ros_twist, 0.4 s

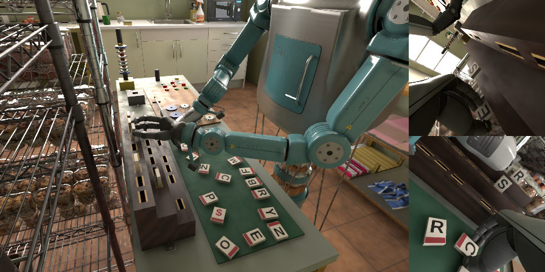R 417 -124 19, 1 0 -100, 100 -9 1, 29, tips 15 24 125, 21 68 125, 4 67 126. L 579 -31 162, 99 2 15, -2 100 -2, 28, tips 15 -23 125, 21 -66 126, 4 -66 125. Base. Camera 597 563 501, -30 -79 -53, -94 33 3

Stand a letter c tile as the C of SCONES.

right_twist: {linear: {x: 0.000, y: 0.001, z: 0.047}, angular: {x: 0.00, y: 0.00, z: 0.00}}
right_gripper: {position: 0.014}
right_thumb: {thumb_x: 0.002, thumb_y: 0.007, thumb_z: -0.002}
right_index: {index_x: 0.000, index_y: 0.000, index_z: 0.000}
right_middle: {middle_x: 0.000, middle_y: 0.001, middle_z: -0.002}
left_twist: {linear: {x: 0.002, y: 0.000, z: 0.000}, angular: {x: 0.00, y: 0.01, z: 0.00}}
left_gripper: {position: 0.013}
left_thumb: {thumb_x: 0.000, thumb_y: 0.000, thumb_z: 0.000}
left_index: {index_x: 0.000, index_y: 0.000, index_z: 0.000}
left_middle: {middle_x: 0.000, middle_y: 0.000, middle_z: 0.000}
cmd_vel: {linear: {x: 0.000, y: 0.000}, angular: {z: 0.000}}
